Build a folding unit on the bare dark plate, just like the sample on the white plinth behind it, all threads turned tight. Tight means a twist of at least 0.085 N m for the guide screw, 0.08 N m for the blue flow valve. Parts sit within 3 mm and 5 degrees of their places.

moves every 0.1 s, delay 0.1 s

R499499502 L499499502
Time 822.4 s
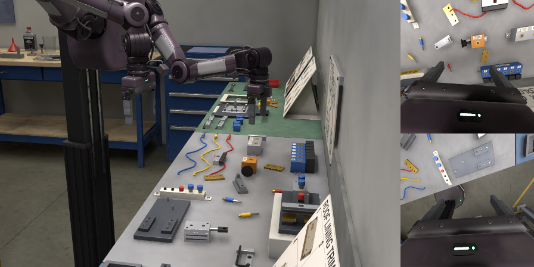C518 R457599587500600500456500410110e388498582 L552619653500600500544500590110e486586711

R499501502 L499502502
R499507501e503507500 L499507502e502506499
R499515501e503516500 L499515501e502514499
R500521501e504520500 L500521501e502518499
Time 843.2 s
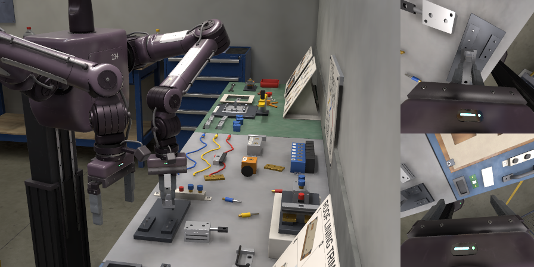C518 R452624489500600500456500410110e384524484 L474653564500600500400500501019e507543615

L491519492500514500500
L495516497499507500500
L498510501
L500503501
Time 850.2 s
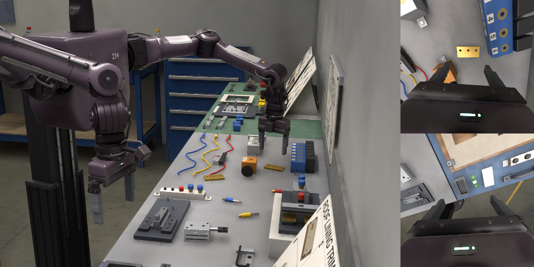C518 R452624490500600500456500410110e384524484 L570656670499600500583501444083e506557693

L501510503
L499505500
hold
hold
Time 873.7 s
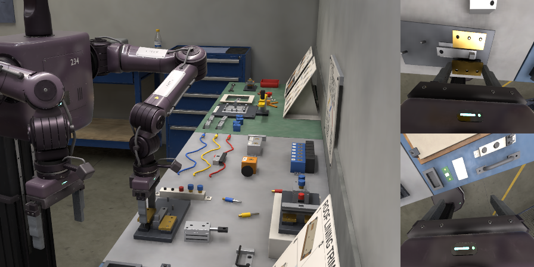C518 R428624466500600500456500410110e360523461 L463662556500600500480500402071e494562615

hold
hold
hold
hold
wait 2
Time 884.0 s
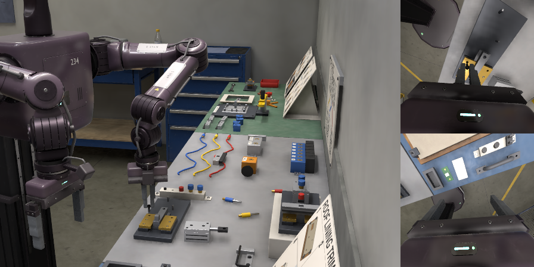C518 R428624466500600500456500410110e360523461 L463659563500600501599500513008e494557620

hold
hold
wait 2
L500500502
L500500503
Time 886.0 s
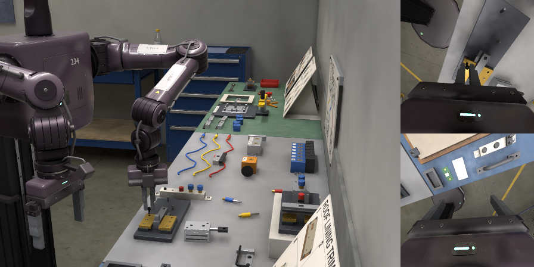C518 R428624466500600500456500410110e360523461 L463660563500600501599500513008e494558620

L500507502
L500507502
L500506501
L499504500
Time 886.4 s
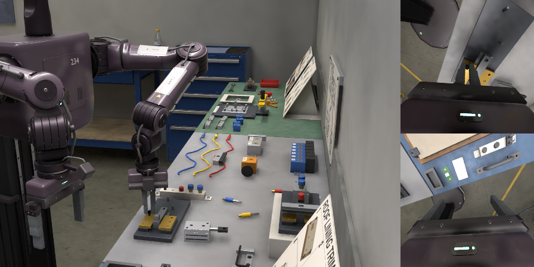C518 R428624466500600500456500410110e360523461 L463663563500600500599500513008e494560621

L499502501
L500501501
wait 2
L500501501500508500500
L500501501500518500500
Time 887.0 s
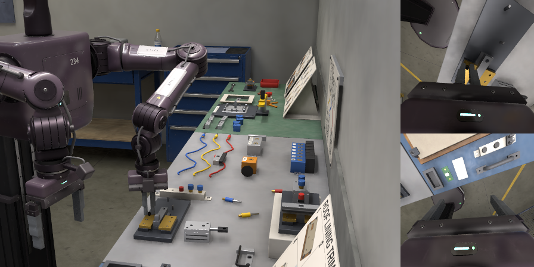C518 R428624466500600500456500410110e360523461 L463664563500600500599500512008e494560620

L500501501500533500500
L500501501500547500500e499489491
L499501501500553500500
L499501501500555500500e498487490
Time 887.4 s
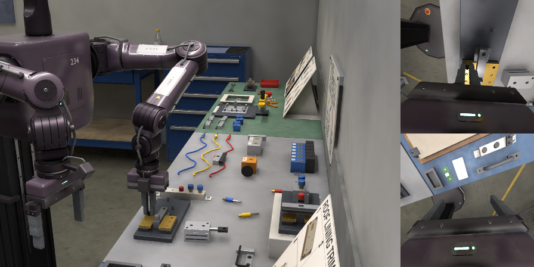C518 R428624466500600500456500410110e360523461 L463664563500600500590500457008e494556618

L499501501499555500500
L499501502499555500500e497485491
L499501502500555500500
L499501502500555500500e498493494
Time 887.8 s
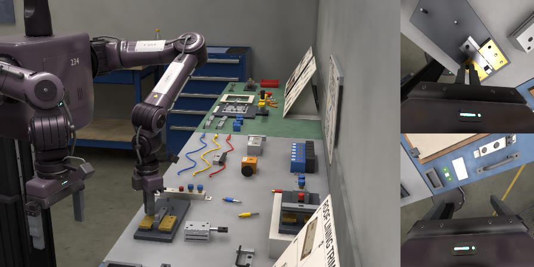C518 R428624466500600500456500410110e360524461 L463664563500600500530500404008e493549614

L499501502500554500500e499499497
L499501502500554500500e500502499
L499501502500554500500e500501499
L499501502500554500500e501502501
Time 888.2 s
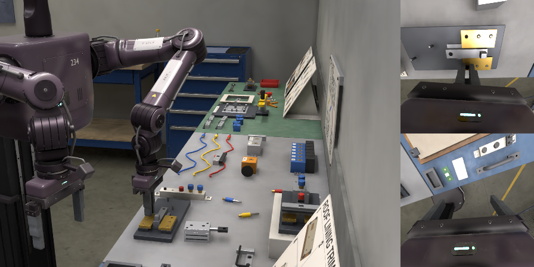C518 R428624466500600500456500410110e360524461 L463664562500600500450500413008e493549613

L499501503500555500500
L499501503500555500500e499497497
L499501503500555500500e500502500
L499501503500554500500e500502500
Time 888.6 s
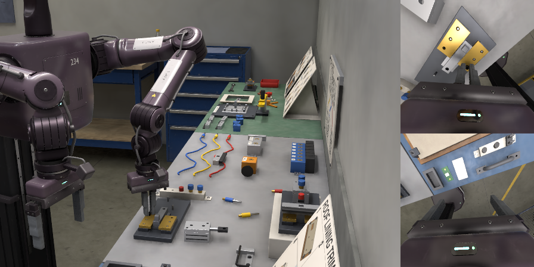C518 R428624466500600500456500410110e360524461 L463664562500600500402500478008e492548613

L499501503500554500500e500502499
L500501503500554500500e500501499
L500501503500554500500e500503500
L500501503500555500500e500502500
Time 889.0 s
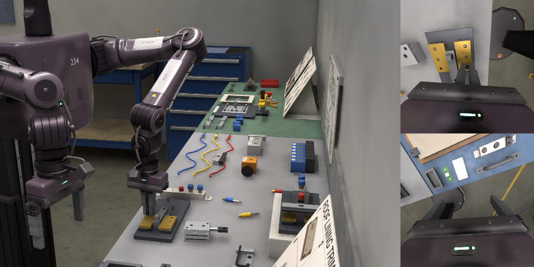C518 R428624466500600500456500410110e360524461 L463664562500600499417500556008e492548613

L500501503500555500500e500502500
L500501503500555499500
L500501503500554499500
L500501502501550500500
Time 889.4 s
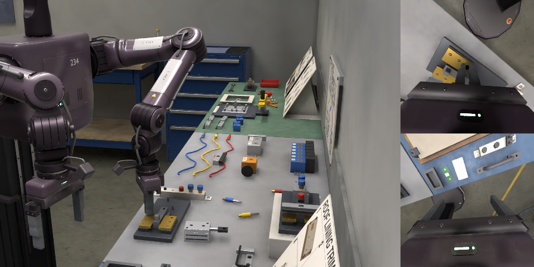C518 R428624466500600500456500410110e360524461 L463664562500600499486501599008e492546612

L500501502501531500500
L500501502500511500500
hold
hold
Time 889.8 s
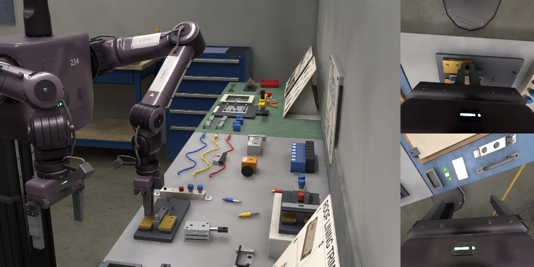C518 R428624466500600500456500410110e360524461 L463664563500600500523500597008e491544610

L500501502500500500510
L500501502500500500506
hold
hold
hold
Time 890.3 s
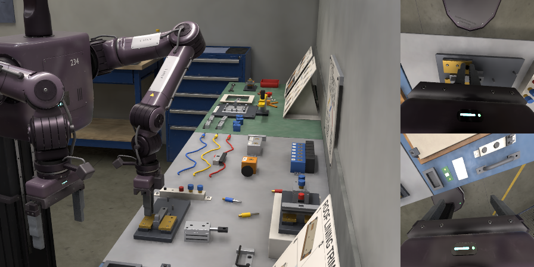C518 R428624466500600500456500410110e360524461 L463664563500600500524500597015e491544610

hold
L499499501500496499500
L499499501500477499500
L499499501500457500500
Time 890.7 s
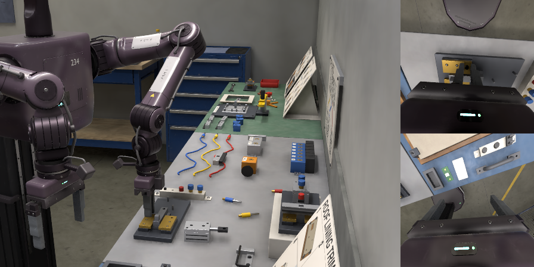C518 R428624466500600500456500410110e360524461 L463664563500600500517500599014e491545611

L500499502500447500500
L500500502500445500500
L500500501500445500500
L500500501500445500500
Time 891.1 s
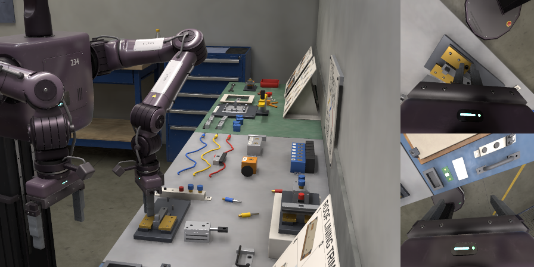C518 R428624466500600500456500410110e360524461 L463664563500600500441500581014e493552615

L500500501500446500500
Re503498500 L499499501500446500500e501512506
L499499501500445499500
L499500501500445499500
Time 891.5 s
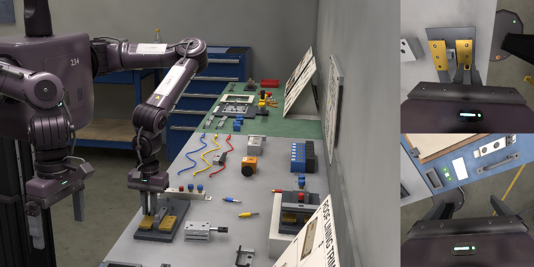C518 R428624466500600500456500410110e360524461 L463664563499600500402499522014e494557618

L500500501500445500500
L500500501500446500500
L499500501500446500500e500511505
L499499501500445499500
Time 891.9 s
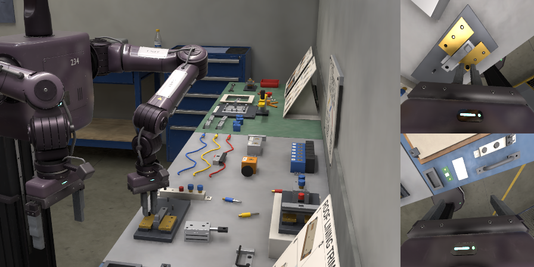C518 R428624466500600500456500410110e360523461 L463664563500600500418500442014e494563621

L500499501500445499500
L499500502500445500500e500510506
L500500502500446500500e500500500
L500499501500446500500e500499499
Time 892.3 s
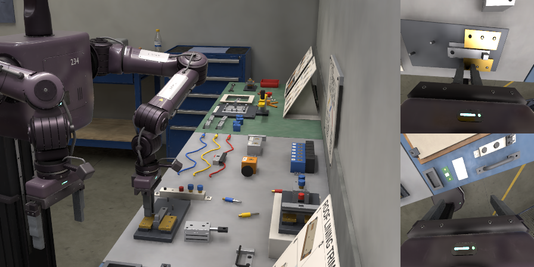C518 R428624466500600500456500410110e360523461 L463664563500600500499500400014e494567623

L500499500500445500500e500501500
L499500501500445500500e500498498
L499500501500445500500
L499500502500445500500e500499499
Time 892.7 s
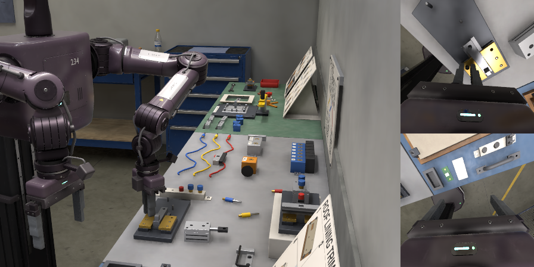C518 R428624466500600500456500410110e360523461 L463664563500600500573500432014e494568623

L500500502500446500500e500496497
L500499501500446500500
L499499501500445500500e500500499
L499499502500448500500
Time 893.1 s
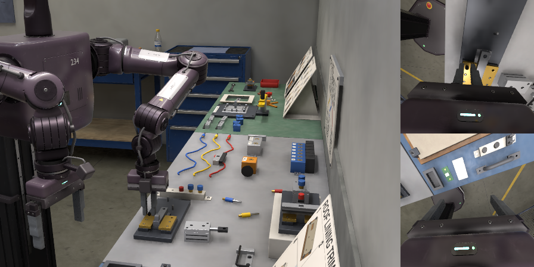C518 R428624466500600500456500410110e360523461 L463664563500600500600500508014e494567623

L500499501500461500500e500502501
L499500501500475500500
L500499501500488500500
hold
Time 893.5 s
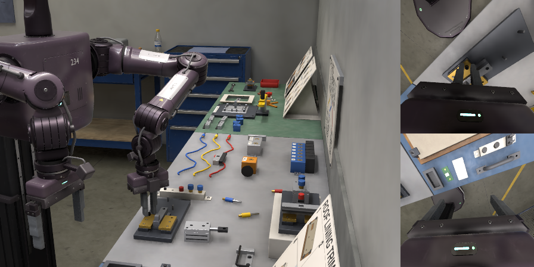C518 R428624466500600500456500410110e360523461 L463664563500600500582500557014e494568624

hold
L499500501500500500485
hold
hold
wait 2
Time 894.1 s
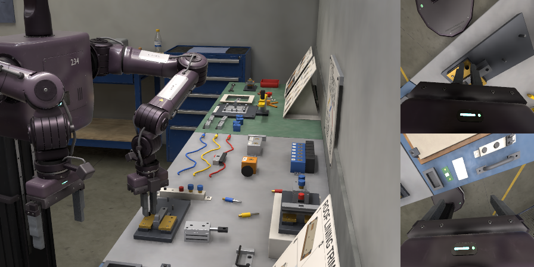C518 R428624466500600500456500410110e360523461 L463664563500600500582500558014e494568623

hold
L500499501500502500500
L500500501500508500500
L500500501499517500500
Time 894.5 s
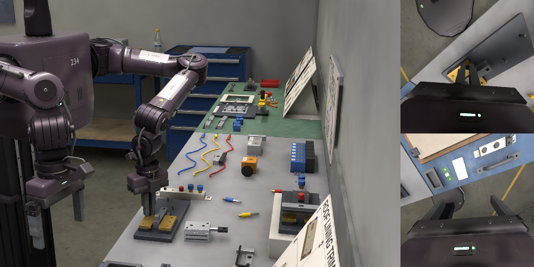C518 R428624466500600500456500410110e360523461 L463664563500600500583500555008e494568623

L500500501499533500500
L500500501500547500500e501487493
L500500501500553499500
L500500501500555499500
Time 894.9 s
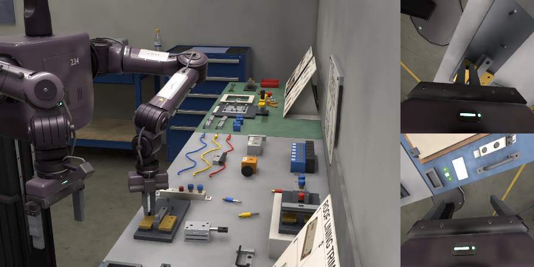C518 R428624466500600500456500410110e360523461 L463664563500600500600500503008e494564622

L500500501500555500500
L500500501500554500500e500487493
L499500501499555500500
L499500501500555500500e499484491
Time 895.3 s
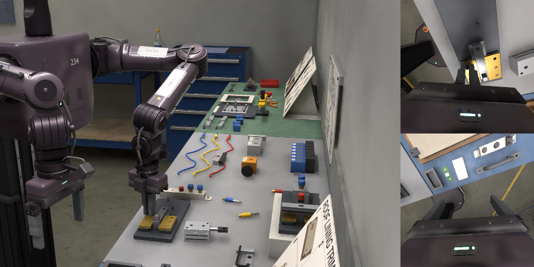C518 R428624466500600500456500410110e360523461 L463664563500600500569500428008e494559619

L499500502500555500500
L499500502500555500500
L499500502500555500500
L499500502499554500500e497484491
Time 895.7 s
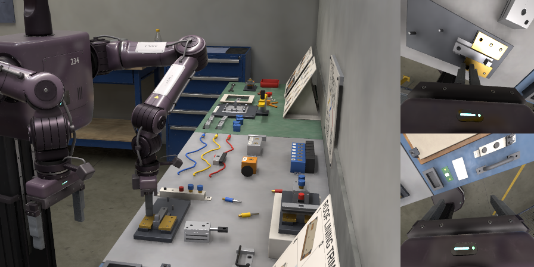C518 R428624466500600500456500410110e360523461 L463664563500600500503500400008e494554616

L499500502500555500500
L499500502500555500500e499496497
L499500502500554500500
L499500502500554500500e501502502
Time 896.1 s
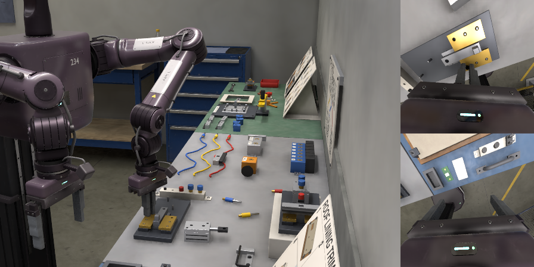C518 R428624466500600500456500410110e360523461 L463664562500600500428500431008e493549613

L499500502500555500500
L499499502500555500500e501502502
L499499502500555500500
L500499502500555500500e500502500
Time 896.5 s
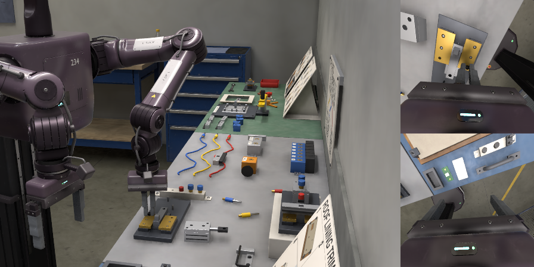C518 R428624466500600500456500410110e360523461 L463664562500600500400500507008e493549613

L500499502500555500500
L500499502500554500500e500503500
L500499502500554500500
L500499502500555500500
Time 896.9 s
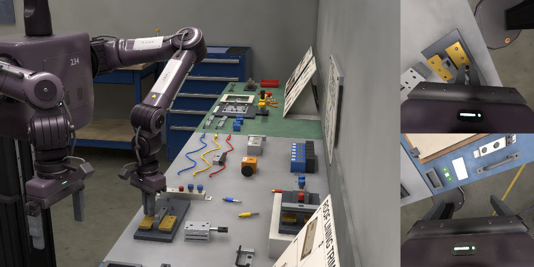C518 R428624466500600500456500410110e360523461 L463664562500600500446500584008e492548613

L500499502500555500500
L500499502500551499500
L500499502500532499500
hold
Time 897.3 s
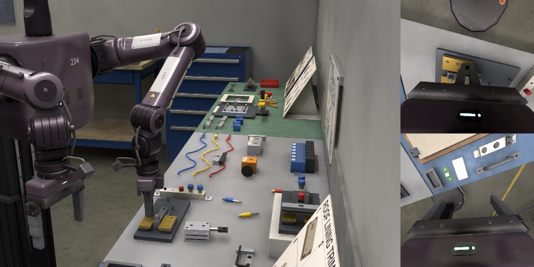C518 R428624466500600500456500410110e360523461 L463664563500600500520500598008e491543609

hold
hold
L500499502501500500510
L500499502501500500507
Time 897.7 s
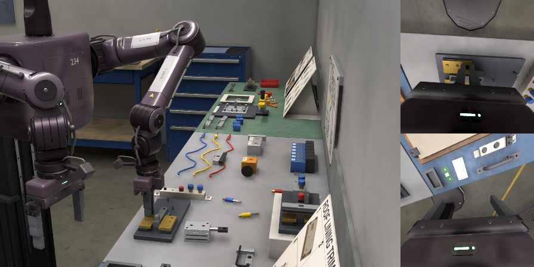C518 R428624466500600500456500410110e360523461 L463664563500600500524500597008e491543609

hold
hold
hold
hold
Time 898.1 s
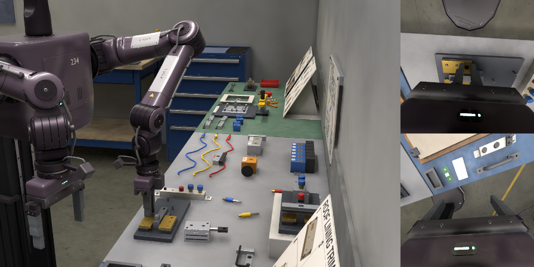C518 R428624466500600500456500410110e360523461 L463664563500600500524500597015e491543609

L499500500500488500500
L499500500500467500500
L500499501500453500500
L500499502500449499500
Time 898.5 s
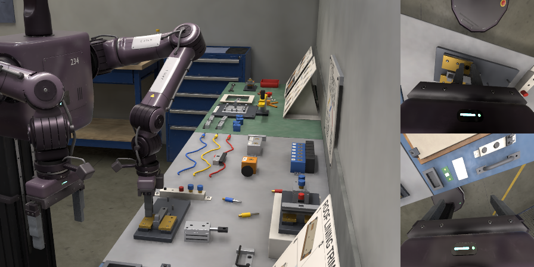C518 R428624466500600500456500410110e360523461 L463664563500600500491499600015e491545610

L500500502500448499500
L499500501499448500500
L499500500499448500500
L499500501500448500500
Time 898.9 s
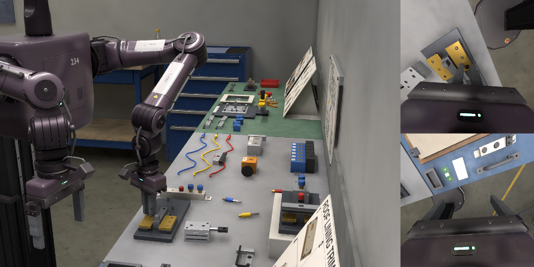C518 R428624466500600500456500410110e360523461 L463664563500600500423500564015e493552615

L500499501500448500500
L500499502500448500500e501510505
L499500502500449500500
L499500501500449500500
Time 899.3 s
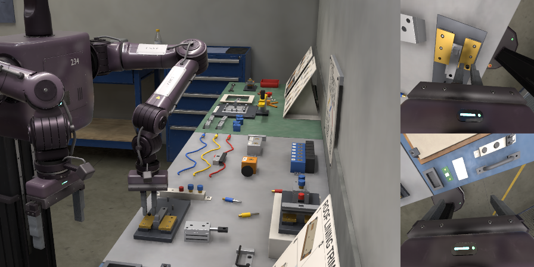C518 R428624466500600500456500410110e360523461 L463664563500600500401500490015e494557619

L500500501500448500500
L500499501500448500500
L499499501500448500500
L499500501500448500500e499511503
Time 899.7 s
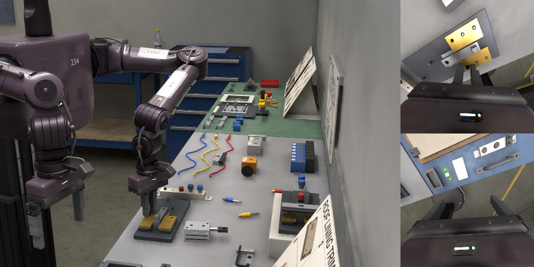C518 R428624466500600500456500410110e360523461 L463664563500600500445499416015e494565623

L499500501501448500500
L500499501501448500500e499507500
L500500501500448499500e501497499
L500500502500448499500
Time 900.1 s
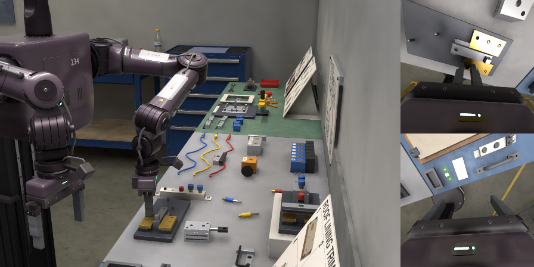C518 R428624466500600500456500410110e360523461 L463664563500600500521500402015e494567623

L499499501500449500500e500504502
L499499501500449500500e500499498
L500500501500448500500e500500499
L499500501500448500500e500500499
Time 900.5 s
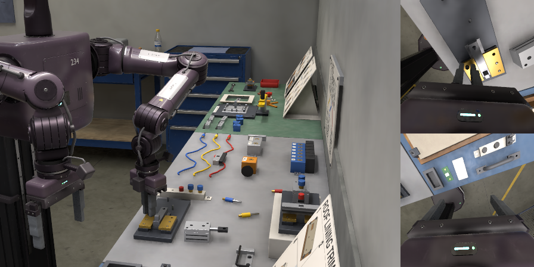C518 R428624466500600500456500410110e360523461 L463664563500600500578500438015e494567623

L499499502500448500500e500498499
L500499502500448500500
L500500501500460500500e500504502
L499500501500481500500
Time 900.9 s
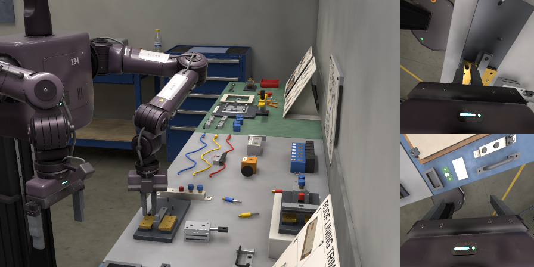C518 R428624466500600500456500410110e360523461 L463664563500600500599500515015e494568624

L499499501500495500500
hold
L499500501500500500485
hold
hold
